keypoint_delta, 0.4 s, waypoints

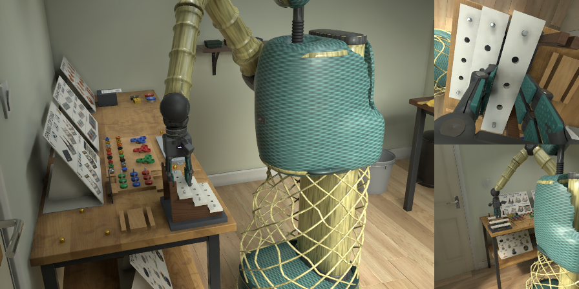R -132 594 1250, 0 100 0, -96 0 -27, 39. Base. Camera 711, -1 36 93, 100 3 0

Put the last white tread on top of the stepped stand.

R500501500512500504486500497 B500500500
